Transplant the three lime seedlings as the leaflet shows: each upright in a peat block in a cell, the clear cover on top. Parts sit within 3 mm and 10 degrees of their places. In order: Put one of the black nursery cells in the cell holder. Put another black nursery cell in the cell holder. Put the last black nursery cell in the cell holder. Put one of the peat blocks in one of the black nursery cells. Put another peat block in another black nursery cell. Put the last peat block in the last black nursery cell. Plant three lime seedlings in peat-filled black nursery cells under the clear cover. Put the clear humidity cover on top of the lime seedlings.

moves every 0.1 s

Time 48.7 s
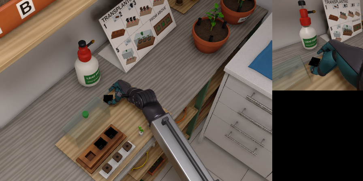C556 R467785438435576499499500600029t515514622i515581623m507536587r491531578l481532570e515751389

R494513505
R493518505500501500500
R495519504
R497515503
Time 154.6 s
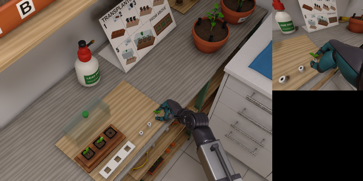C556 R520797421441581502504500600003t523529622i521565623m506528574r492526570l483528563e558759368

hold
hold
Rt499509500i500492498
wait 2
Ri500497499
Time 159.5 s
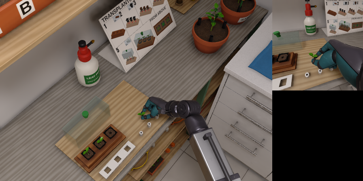C556 R502785413444580477468504595000t522539623i521555621m506528574r492526570l483528563e549749375

R468494487497482501500
R467493487497482501500
R467494487497481501500
R467494488497481500500
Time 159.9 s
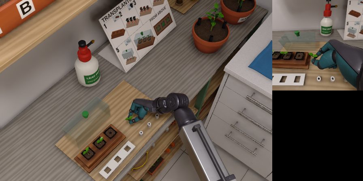C556 R488783406452578460444507582000t522539623i521555621m506528574r492526570l483528563e539746382

R466494488497481500500
R467495487497482500500
R469497488498483500500
R473499489498485500500
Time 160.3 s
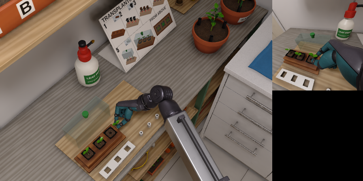C556 R475780401464576446424510565000t522539623i521555621m506528574r492526570l483528563e526744389

R481503493498490500500
R490505496499495500500
R495504498500497500500
hold
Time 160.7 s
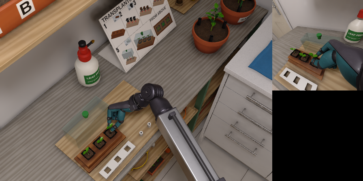C556 R470782398471576442418511556000t522539623i521555621m506528574r492526570l483528563e520745392

hold
R499500500
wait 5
R501500500
hold
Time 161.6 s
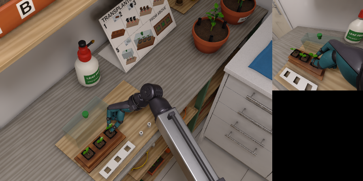C556 R470782398471576442418511556000t522539623i521555621m506528574r492526570l483528563e520745392

hold
hold
R499502501
R499504502
R499506501500501500500
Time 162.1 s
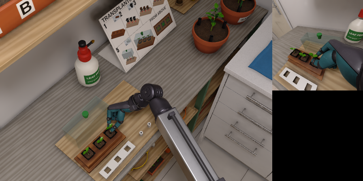C556 R470783398471576442418511556000t522539623i521555621m506528574r492526570l483528563e520746392

R500507501
R500505500
R500503500
R500503500
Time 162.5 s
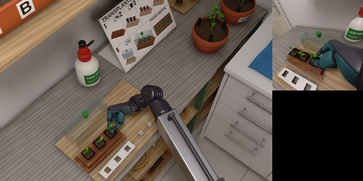C556 R470785398470576442418511557000t522539623i521555621m506528574r492526570l483528563e520748392

hold
hold
R499501500
hold
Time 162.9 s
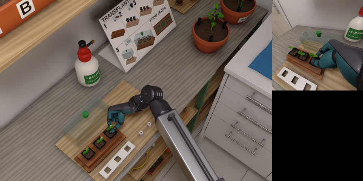C556 R470786398470576442418511557000t522539623i521555621m506528574r492526570l483528563e520748392

hold
hold
R500503500
R500506500
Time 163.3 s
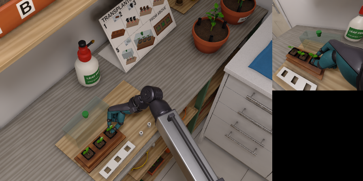C556 R470787398470576442418511557000t522539623i521555621m506528574r492526570l483528563e520749392

R500507501
R500506501
R499504500
hold
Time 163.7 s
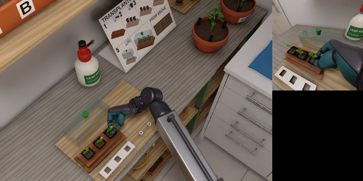C556 R470789398470576442418511557000t522539623i521555621m506528574r492526570l483528563e520751392

hold
hold
Rt500490500i499508502
hold
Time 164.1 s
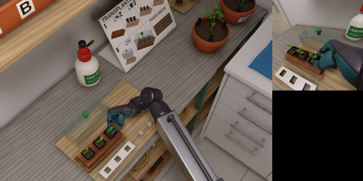C556 R470789398470576442418511557000t522535623i521559622m506528574r492526570l483528563e520751392

Ri500508501
Ri500504501
hold
hold
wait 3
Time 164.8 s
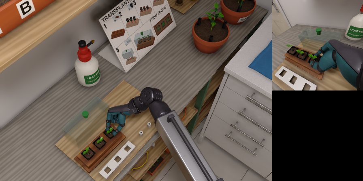C556 R470789398470576442418511557003t522529623i521565623m506528574r492526570l483528563e520751392

R503495505t493499499i495503500m500506511r499505508l500502505
R507490510t493495499i495506500
R508484512t494492499i495509500
R507481511500501500500t498490500i498510500m500504505r500501502
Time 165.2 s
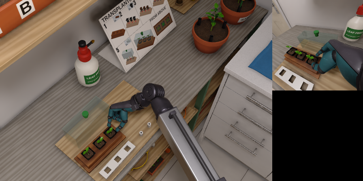C556 R472786401470576442418511557010t516526622i516569623m506533584r491531577l482530568e522748395

R501481507500507500500m500502502l500501501
R495483502500513501500t500496500l500501501
R492487499501517501500l500501501
R491491499501519501500l500501501
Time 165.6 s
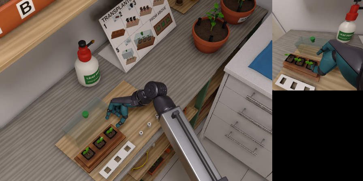C556 R471778404461576448428510569023t515518622i515577623m506536587r491531578l482531569e523742390

R491493499501519501500l500501502
R490494498501519501500
R490494498501519500500
R490495498502520500500
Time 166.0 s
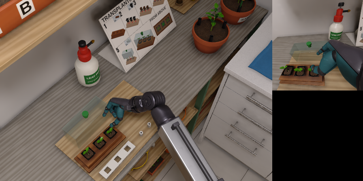C556 R466775404447576461450509586024t515518622i515577623m506536587r491531578l482532570e521740378

R489495498502519500500
R490495498502519500500
R490495499501519500500
R490494499501519500500
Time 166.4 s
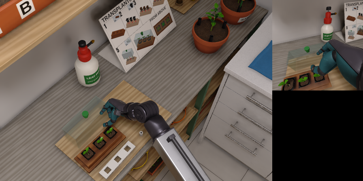C556 R462773404439576479476507597024t515518622i515577623m506536587r491531578l482532570e515738367

R489494498502519500500
R489494498502519500500
R489495498502519500500
R489495499501519500500
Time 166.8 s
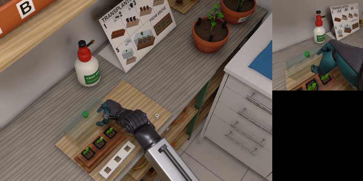C556 R458770404435576498503505600024t515518622i515577623m506536587r491531578l482532570e507737357

R488495498501519499500
R488495498502519499500
R488495498502520499500
R488495499501520499500
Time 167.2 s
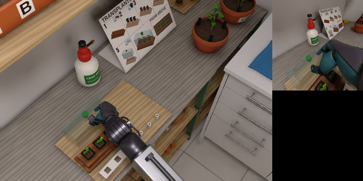C556 R453767403438577518530503595024t515518622i515577623m506536587r491531578l482532570e495735349

R488495499501519499500
R488494499501519499500
R488495499501518499500
R489496500501516499500
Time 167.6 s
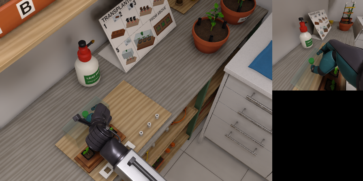C556 R448765403446577535555501584024t515518622i515577623m506536587r491531578l482532570e481733345

R492497500501512499500
R495498500500507499500
R498499500500503500500
R500500501500501500500
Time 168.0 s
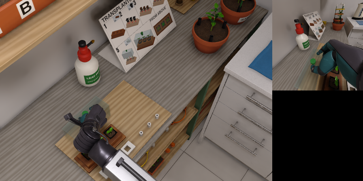C556 R446764403451577541565500576024t515518622i515577623m506536587r491531578l482532570e474732344

hold
hold
R500500500
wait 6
R498508507
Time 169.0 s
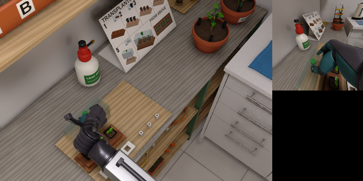C556 R446764404451577542565500576024t515518622i515577623m506536587r491531578l482532570e474732344

R495515512
R495520514
R496521512
R497518508
